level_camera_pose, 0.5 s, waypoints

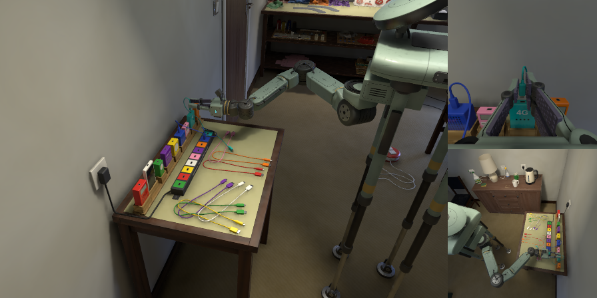R -142 721 1349, -97 3 25, 25 0 97, 12. Base. Camera 872, 0 58 81, 100 0 0
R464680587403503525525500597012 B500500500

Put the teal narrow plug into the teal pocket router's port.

R464686588403504525525500597000
